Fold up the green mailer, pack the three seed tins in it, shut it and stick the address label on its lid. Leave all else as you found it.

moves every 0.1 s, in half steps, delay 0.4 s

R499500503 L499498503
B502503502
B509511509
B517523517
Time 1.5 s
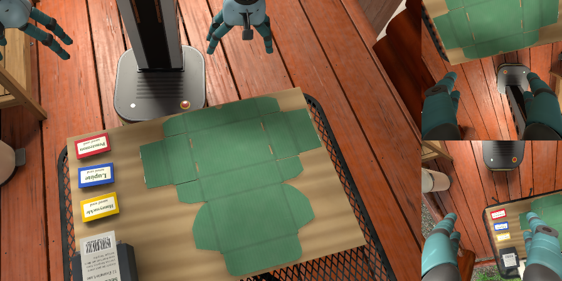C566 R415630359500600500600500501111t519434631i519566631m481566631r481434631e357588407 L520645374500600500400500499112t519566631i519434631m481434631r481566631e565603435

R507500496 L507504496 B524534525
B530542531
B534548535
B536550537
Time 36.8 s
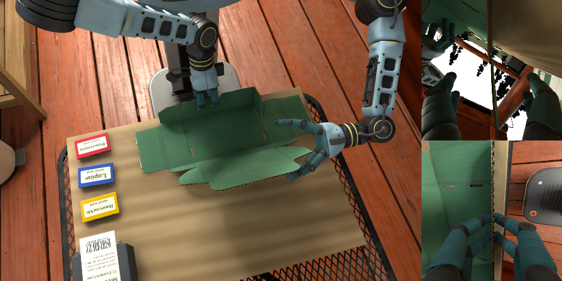C566 R501693362507595471477530593000t519495631i519508630m481508630r481496630e441594356 L549680324402506480520548415112t518566631i519434631m481434631r481566631e606645404

L510502519569482502500e525464525
L510504519572482503500e521462523
L509504518572482503500e518462520
L509504518572480503500e515464515
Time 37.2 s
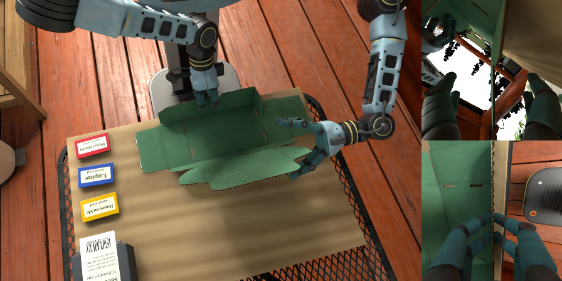C566 R501693362507596471477530593000t519495631i519508630m481508630r481496630e441594356 L550681325403509477523561424112t518566631i519434631m481434631r481566631e607644406

L507502521567482503500
L502492533547488502500
L496478548525494500500
L482470555
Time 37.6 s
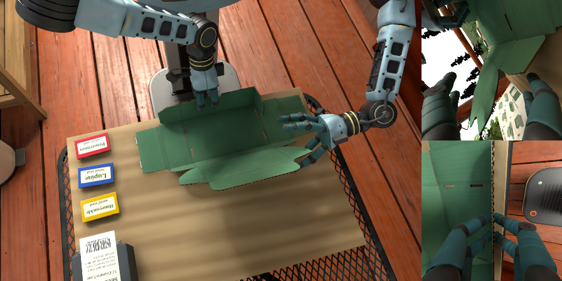C566 R501693362507595471477530593000t519495631i519508630m481508630r481496630e441594356 L552682327406518472529586459112t518566631i519434631m481434631r481566631e611638410

L471468556
L459474556
L455480556
L451488558t501499501
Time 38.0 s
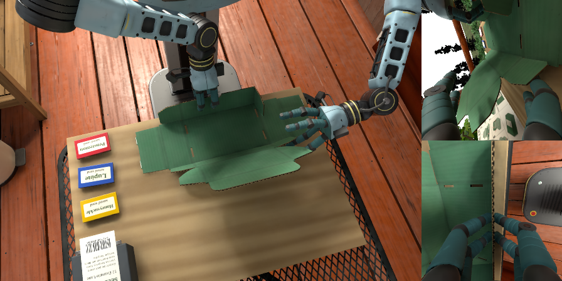C566 R501693362507596471477530593000t519495631i519508630m481508630r481496630e441594356 L553681333408525470531594484112t518566631i519434631m481434631r481566631e614632415

L450490554
L444494535t501498501
L438496511
L435504485t500498501
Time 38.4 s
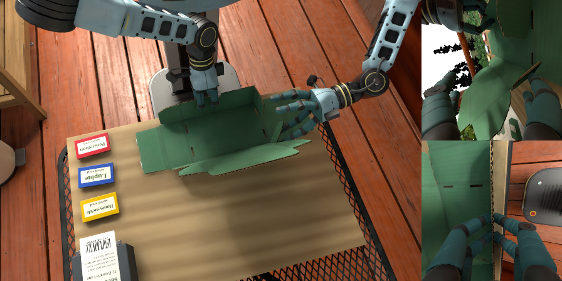C566 R501693362507596471477529593000t519495631i519507630m481508630r481496630e441594356 L547677342408526470531594484112t518567630i519434631m481434631r481566631e618630424

L437510468
L450518454t500500499
L464522449t500501499
L479518461
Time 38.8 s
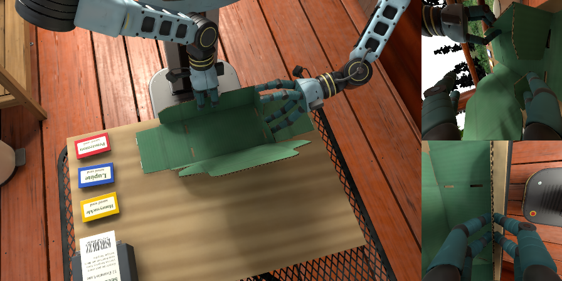C566 R501693362507596471477529593000t519495631i519508630m481508630r481496630e441594356 L537676347408526471531594484112t519566631i519434631m481434631r481567631e618630427

L491508482
L508492519
L522478545
L542474557
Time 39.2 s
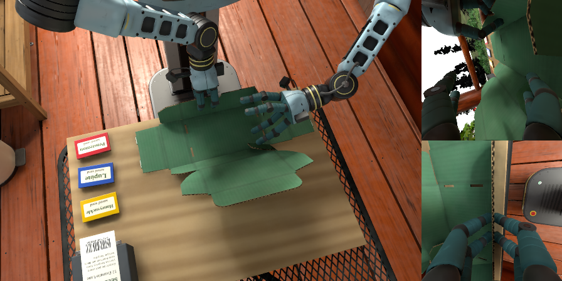C566 R501693362507596471477529593000t519496631i519508630m481508630r481496630e441594356 L530679340408525471531594484112t519566631i519434631m481434631r481566631e615632417

L552480554
L542486536
hold
hold
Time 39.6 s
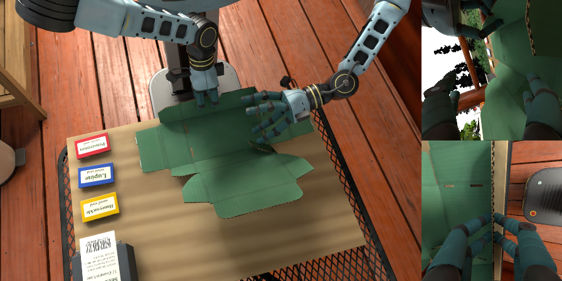C566 R501693362507596471477529593000t519496631i519508630m481508630r481496630e441594356 L531678343408525471531594485112t519566631i519434631m481434631r481566631e616632418

hold
hold
L498500501
hold
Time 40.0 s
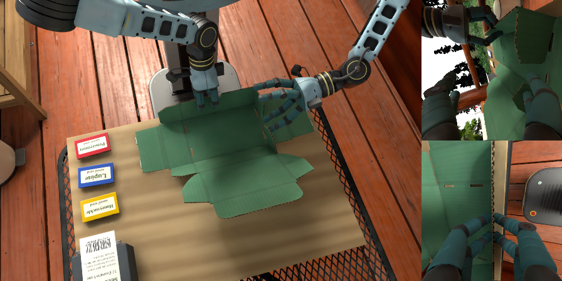C566 R501693362507596471477529593000t519496631i519508630m481508630r481496630e441594356 L538676348408525470531594484112t519566631i519434631m481434631r481566631e619630427

L500502500
Rt500525483i500464472m500463471
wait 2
L508480502t500494500i500507500m500506500r500494500e503486505
L519464506503500496500t500487500i500513500m500512500r500488500
L518470504513498482500t500488500i500512500m500512500r500488500
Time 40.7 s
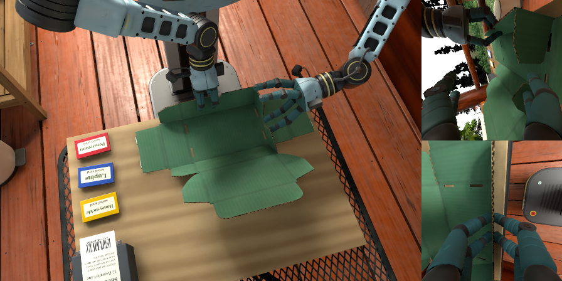C566 R501693362507596471477529593000t519496630i519508630m481508630r481496630e441594356 L538676348408525471531594484112t519566631i519434631m481434631r481566631e619630427

L512488501524496464500t500488500i500512500m500511500r500489500
L505506497531494452500t500488500i500512500m500511500r500489500
L503512494533494446500t500488500i500512500m500511500r500489500e489448472
L503514494533492444500t500488500i500512500m500511500r500489500e485450463
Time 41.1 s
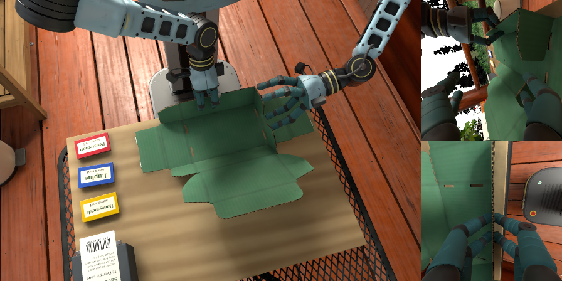C566 R501693362507596471477529593000t519496630i519508630m481508630r481496630e441594356 L540673349408527471532594485098t519557631i519442631m481442631r481558632e619628429

L503514494533492444500t500488500i500512500m500511500r500489500e479454452
L502516495533492444500t500488500i500512500m500511500r500489500e474454443
L499516494532492442500t500488500i500512500m500512500r500489500e463446431
L496516493529494439500t500495500i500511500m500512500r500488500
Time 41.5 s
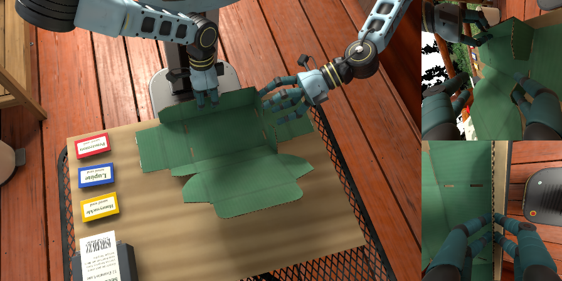C566 R501693362507596471477529593000t519496630i519508630m481508630r481496630e441594356 L542674348420554475555583501070t519542631i519456631m481454631r481545632e618620427

L493516495523496438500t500496500i500505500m500505500r500495500
L491516496521500437500i500504500m500506500r500494500
L490518494521500437500t500496499i500505499m500505499r500495499
L488518495521500437500t500492498i500512497m500512497r500488497
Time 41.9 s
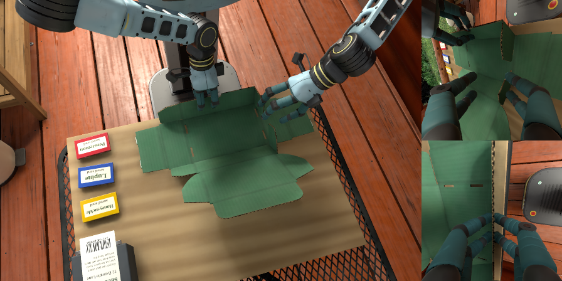C566 R501693362507596471477529593000t519496630i519508630m481508630r481496630e441594356 L543678347443581486579559518042t519528631i519469631m481467631r481533632e614613419

L488520495518500440500t499500500i500501500m500501500r500499500
L490522498513502457500t500503501i500497501
L494528501t500504501m500496501r500504501
L496532502
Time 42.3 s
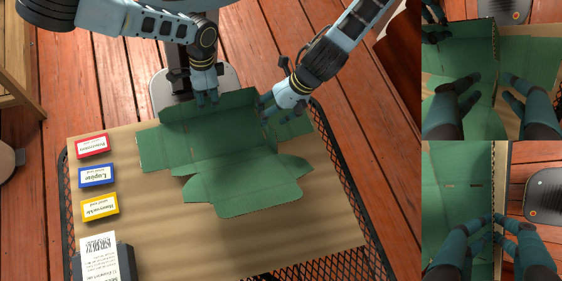C566 R501693362507596471477529593000t519496630i519508630m481508630r481496630e441594356 L542681347475597497594525524032t519524631i519476631m481475631r481525631e603601405

L499534503i500499500
L499536503
L501534502
L498524501
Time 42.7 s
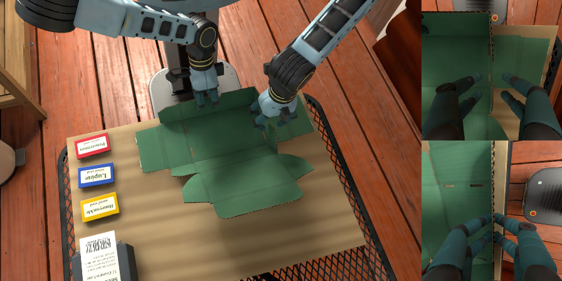C566 R501693362507596471477529593000t519496630i519508630m481508630r481496630e441594356 L542686346498600504597501524033t519525631i519476631m481475631r481524631e589596395

hold
hold
hold
Lm500508500r500492500
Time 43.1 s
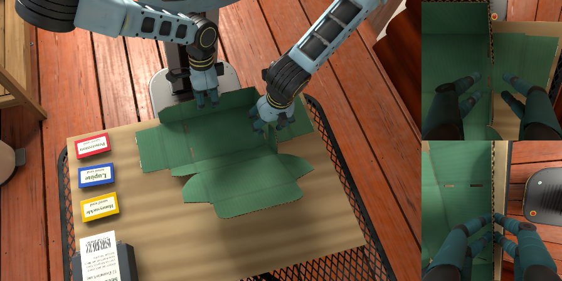C566 R501693362507596471477529593000t519496630i519508630m481508630r481496630e441594356 L542692346499600504597500524033t519525631i519475631m481475631r481525631e588598393

Lm500515497r500485497
Lm500515496r500485496
Lm500514496r500485495
Lm500513496r500487496
Lm500511496r500488496
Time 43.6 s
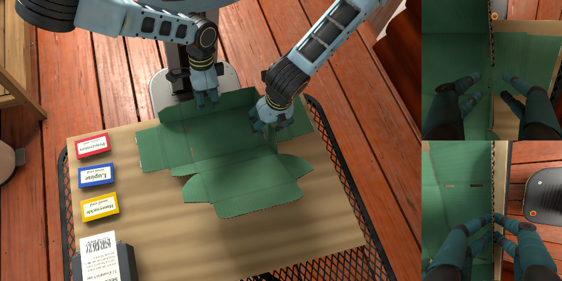C566 R501693362507596471477529593000t519496630i519508630m481508630r481496630e441594356 L541693346498600504597500524033t519525631i519475631m481478631r481521631e588599392

Lm500512495r500488495
Lm500512495r500488495
Lr500488494
hold
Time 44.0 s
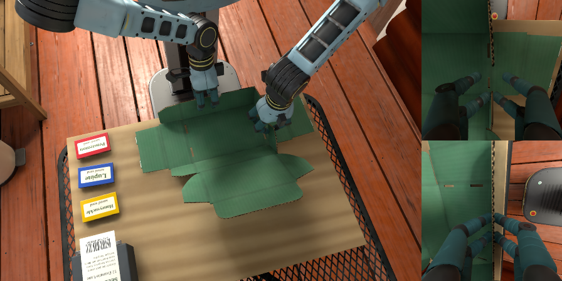C566 R501693362507596471477529593000t519496630i519508630m481508630r481496630e441594356 L541692346498600504597501524033t519525631i519475631m481492628r481507628e588599392

Lm500512494
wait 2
R497502499507500501500 L499504507
R499502498513500502500 L499510514499498498500
R499504494516500505500 L496516518
R500504491518500504500 L494518519
R501504488518500504500 L493520517502500499500
R502506487518502504500 L492522515
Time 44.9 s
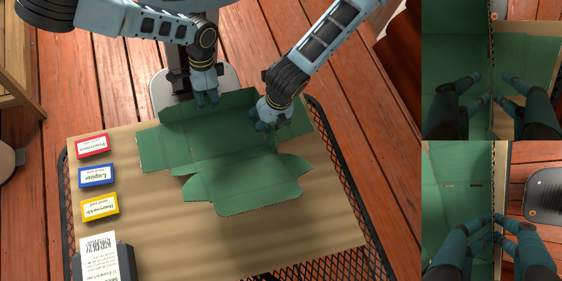C566 R501693362507596473477528593000t519496630i519508630m481508630r481496630e440594356 L541693347498600504597501524033t519525631i519475631m481493628r481507628e588599392

R501508486518502504500 L493524513
R501510486516502505500 L495522512500502500500
R502510487511500503500 L498516508
L497510504
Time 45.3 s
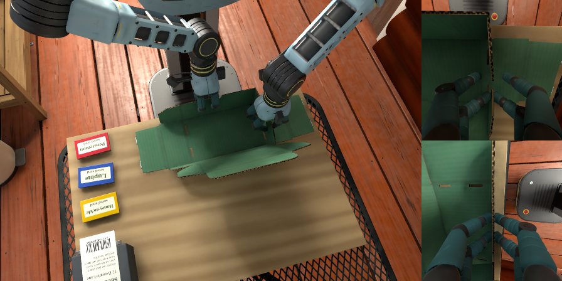C566 R501693361504598482477518596000t519496630i519508630m481508630r481496630e437596355 L541696350499600504597500525033t519525631i519475631m481493628r481507628e588599392

hold
hold
hold
R499510498
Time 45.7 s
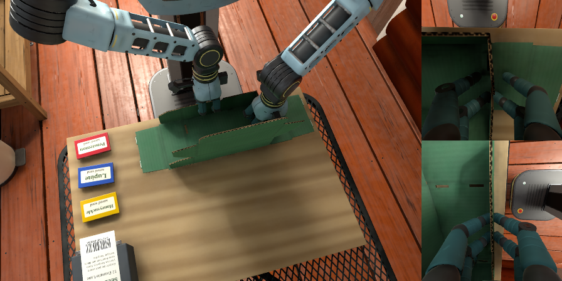C566 R502693359502600491477509597000t519496630i519508630m481508630r481496630e436599354 L540699351499600503597500524033t519525631i519475631m481493628r481507628e587600391

hold
R497510499i500464473r500535471 Li500499500
R498510501
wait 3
Lt500485501i500507502
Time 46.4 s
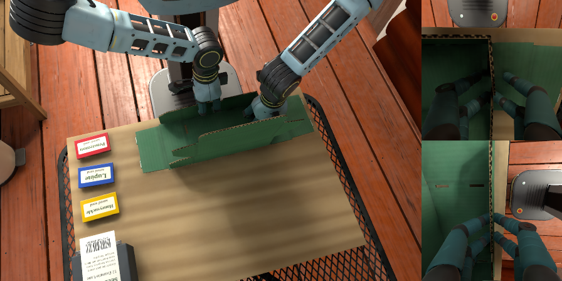C566 R502693359502600491476509597000t519496630i519508630m481508630r481496630e436599354 L540699351499600504597500524033t519525631i519476631m481493628r481507628e587600391

Lt500485500i500509500
Lt500487500i500508500
Lt500498501i500501501
Lt500506502i500495502
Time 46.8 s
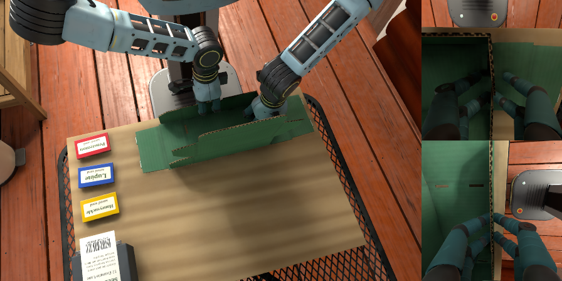C566 R502693360502600491477509597000t519496630i519508630m481508630r481496630e436599354 L540699351499600504597500524033t519525631i519476631m481493628r481507628e587600391

Lt500509503i500492503
Lt500511503i500489502
hold
hold
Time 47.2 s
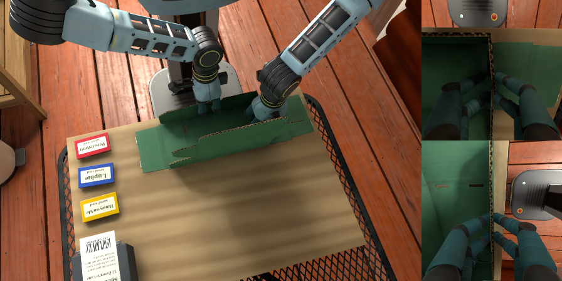C566 R502693360502600491477509597000t519496630i519508630m481508630r481496630e436599354 L540699351499600504597500524014t519512632i519482632m481493628r481507628e587600391

Lt500507502i500496501
Li500499500
Lt500506502i500501500
Lt500505501i500502500
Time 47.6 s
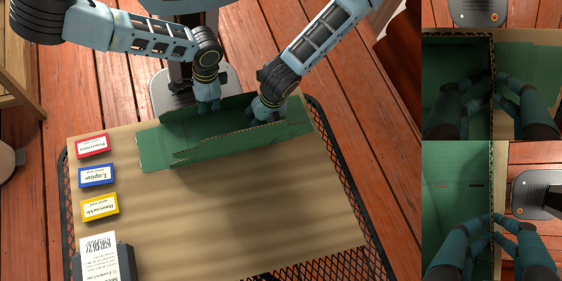C566 R502693360502600491477509597000t519496630i519508630m481508630r481496630e436599354 L540698351499600504597500524023t519516633i519476633m481493628r481507628e587600391

Li500503500
L502506504t500504501i500506499
R498510501 L502504504
R496510502 L504502503
R497510504 L502500504
R497510504 L501498502
R497510504
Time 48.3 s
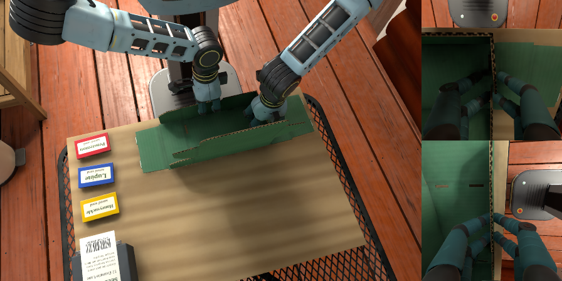C566 R502693360502600491476509597000t519496630i519508630m481508630r481496630e436599354 L540698351499600504597500524022t518516633i519478633m481493628r481507628e587600391

Lt500501500
Lt500494500
Lt500493500
hold
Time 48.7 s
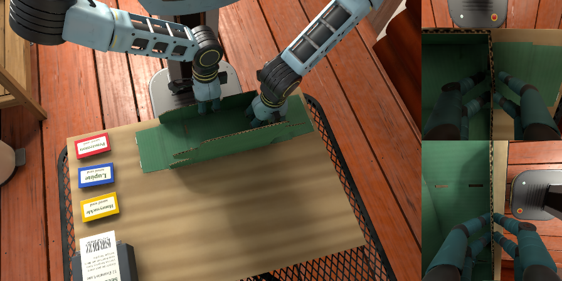C566 R501693360502600491476510597000t519496630i519508630m481508630r481496630e436599354 L540698351499600504597500524021t518519634i519482632m481493628r481507628e587600391

Lt500488495i500507499
L499500503t500488493i500516494
Lt500492495i500516494
Lt500498499i500515493
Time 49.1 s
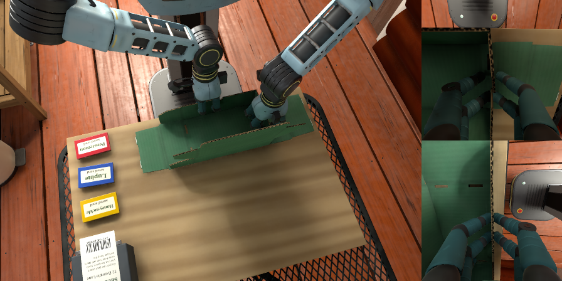C566 R501693360502600490476510597000t519496630i519508630m481508630r481496630e436599354 L540698351499600504597500524016t518514634i519482632m481493628r481507628e587600391

Lt500498499i500515493
Lt500496499i500515493
Lt500494497i500515492
hold
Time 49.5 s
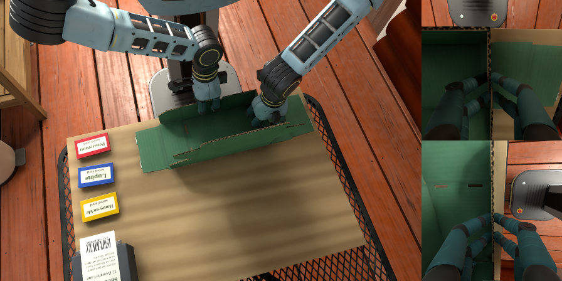C566 R501693360502600490476510597000t519496630i519508630m481508630r481496630e436599354 L540698351499600504597500524000t518505629i519490630m481493628r481507628e587600391

hold
hold
Rt500513493i500480489m500479489r500520488
R498508501t500499500i500499500m500499500r500499500
R498506501t500498500i500502500m500502500r500498500
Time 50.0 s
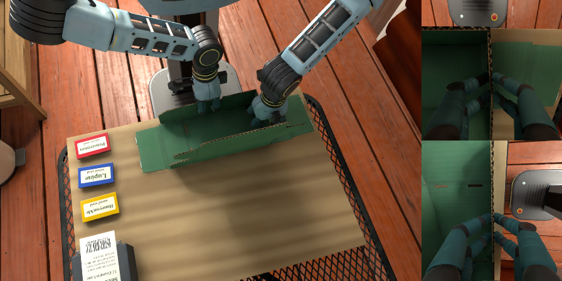C566 R501693360502600491476510597000t519495630i519508630m481508630r481495630e436599354 L540698351499600504597500524000t519507630i519492629m481493628r481507628e587600391

R498502501t500496500i500504500m500504500r500496500
R498490501t500489500i500511500m500511500r500488500 L498504501
R497476504t500474500i500526500m500526500r500475500 L498508501
R498466505t500468500i500533500m500533500r500467500 L498512501
R498464505t500464500i500538500m500538500r500463500 L498516501
R500464504t500464500i500536499m500536499r500461500 L498518501
R499464503t500466493i500539490m500539490r500460492 L501518502
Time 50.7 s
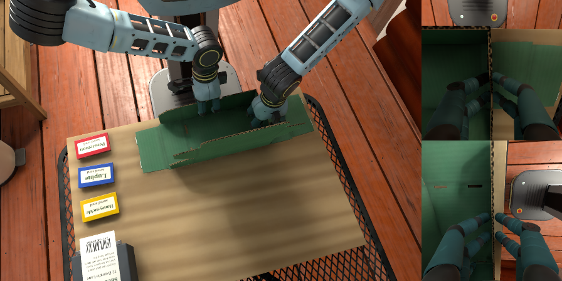C566 R501693360502600491477509597013t519486631i519515630m481516630r481487631e436599354 L540698351499600504597500524000t519507630i519492629m481493628r481507628e587600391

R496466500t500465485i500538483m500538483r500461484 L501518502t500496499
R488468495504500498500i500525487m500524487r500474486 Lt501493499
R472474486506500494500e447496510 Lt501491499
R455478474509498491500r500494496 Lt501489498
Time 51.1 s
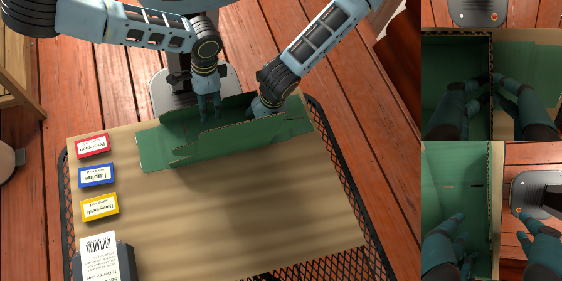C566 R501687361502600491477510597102t519440632i519558631m481559631r481444632e433597355 L540699351499600503597500524000t518507629i519493629m481493628r481507628e587600391

R442482468511498487500t500498499 Lt502488497
R436484464512498484500m500502499 Lt502488497
R436486464512498484500
R436486464511498487500
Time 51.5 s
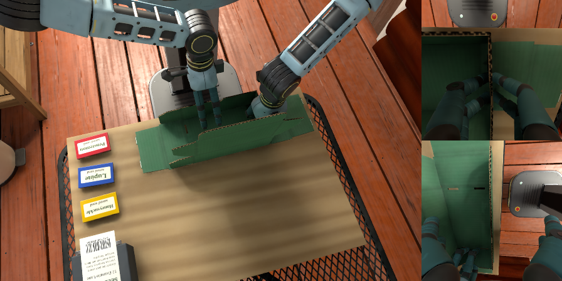C566 R498681360504600493477508597111t519413618i519588618m481587618r481413618e429595356 L540699351500600504597500523000t518505630i519492629m481493628r481507628e587600391

R437486463511498487500
R437490463512500484500
R442502459513500477500
R445516457511500469500
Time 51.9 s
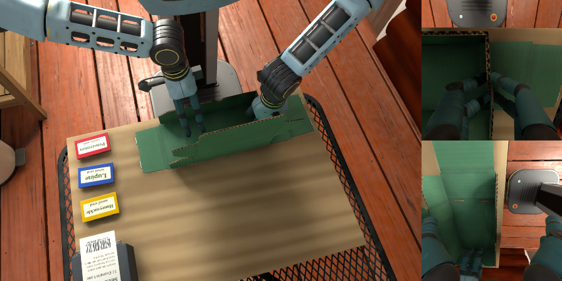C566 R488679354513599499476504597111t519411617i519588617m481589617r481411617e411599360 L540699351500600504597499523000t519504631i519490630m481493628r481507628e587601391

R450526452509500466500
R449530450508500464500
R450532449510500463500
R449532450510500463500
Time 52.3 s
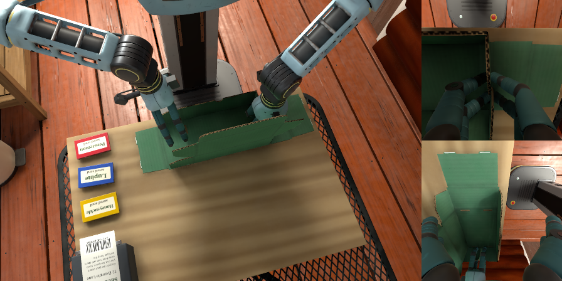C566 R478677348524597507475500597111t519411617i519588617m481589617r481411617e395606366 L540699351500600504597499523000t519503631i519490630m481493628r481507628e587601391

R451532451510502463500
R452532453508502464500
R468530465506502472500
R484530479
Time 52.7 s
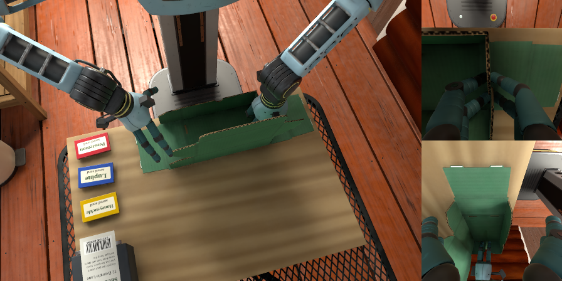C566 R470682340544589512475499597111t519411617i519588617m481589617r481411617e384617374 L540699351500600504597499523000t519504631i519490630m481493628r481507628e587601391

R501528493501500493500e505502493
R509526500e508498489
R513526502
R514526504
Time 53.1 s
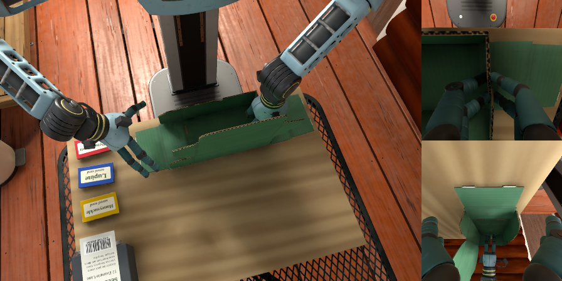C566 R463687333560578516475500597111t519411617i519588617m481589617r481411617e380624378 L540699351500600504597499523000t519504631i519490630m481493628r481507628e587601391

R523520506
R532512508
R540506511
R542504511
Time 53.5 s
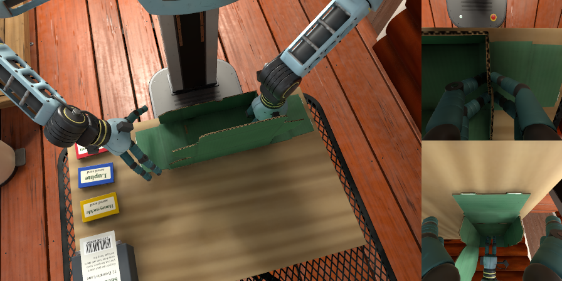C566 R465692333562577516475500597111t519411617i519588617m481589617r481411617e381624377 L540699351500600504597499523000t519504631i519490630m481493628r481507628e587600391

R542504511
R540504511
R529502507
hold
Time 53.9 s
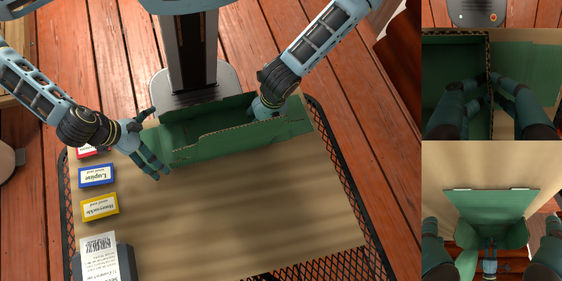C566 R470694334562577516475500597111t519411617i519588617m481589617r481411617e383624374 L540699351500600504597499523000t519504631i519490630m481493628r481507628e587600391

R505500502
hold
hold
hold
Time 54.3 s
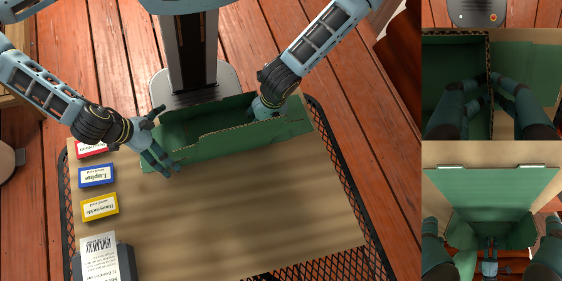C566 R476695336562577516475500597111t519411617i519588617m481589617r481411617e386623371 L540699351500600504597499523000t519504631i519490630m481493628r481507628e587600391

Rt500514509i500496504m500495504r500505504
Rt500524514i500489508m500487509r500512509
Rt500525512i500484510m500484510r500516510
Rt500531510i500484509m500484509r500516509
Rt500531506i500483508m500483508r500517508
Rt500532503i500483507m500483507r500517507
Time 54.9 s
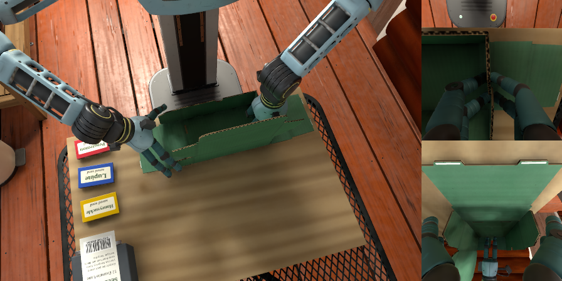C566 R476695336562577516475500597111t519414619i519588618m481588618r481412618e386623370 L540699351500600504597499523000t519504631i519490630m481493628r481507628e587600391

Rt500531499i500483506m500483506r500517506
Rt500530495i500482504m500483505r500518504
Rt500520494i500484503m500482504r500516503
Rt500505495i500487502m500482504r500517503
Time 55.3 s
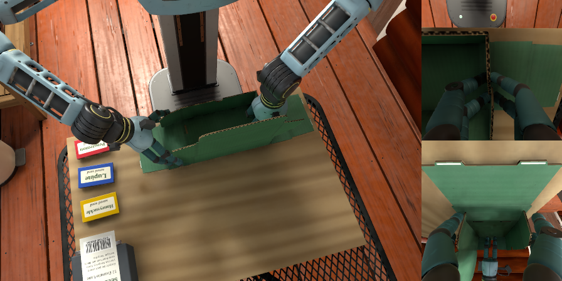C566 R476694336562577516475500597104t519450634i519570629m481573628r481430629e386623370 L540699351500600504597499523000t519504631i519490630m481493628r481507628e587600391

Rt500491499i500490501m500482503r500518502
Rt500487501i500492500m500482502r500518501
Rt500490502i500494499m500482501r500517500
Rt500494501i500495499m500482500r500514499
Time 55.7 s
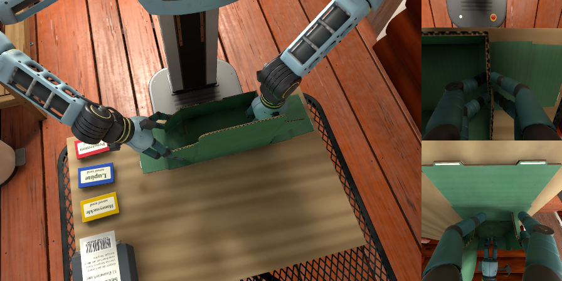C566 R476694336562577516475500597048t519486631i519550635m481558633r481446634e386623370 L540699351500600504597499523000t519503631i519490630m481493628r481507628e587600391

Ri500495499m500485500r500508499
hold
R503500501
hold
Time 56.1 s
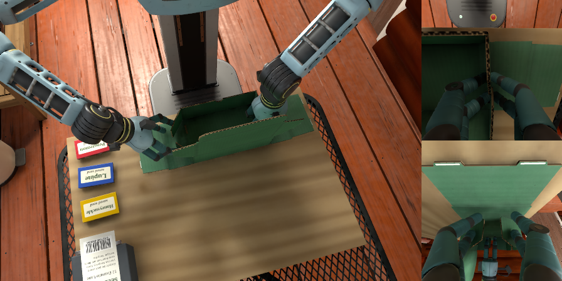C566 R476695336562577516475500597047t519476631i519540635m481541636r481463636e386623370 L540699351500600504597499523000t519503631i519490630m481493628r481507628e587600391

hold
hold
R502502499i500497498m500496500
Ri500495498m500493499
